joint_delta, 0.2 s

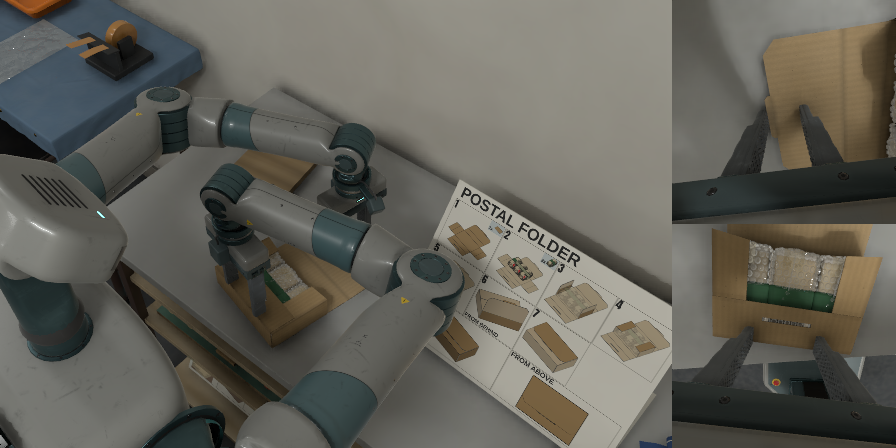R joints 78 -8 -89 103 -101 95 -63, 396 177 62, 0 0 -100, -11 -99 0, 80. L joints 74 30 -82 93 75 -90 -35, 639 151 17, 1 0 -100, -99 11 -1, 41. Torso joints 631. Base. Camera -34 -535 1167, 45 49 -75, 73 -69 -1

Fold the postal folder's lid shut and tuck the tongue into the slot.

R495501494499493496499500 L492522500552472516530499 B500500500
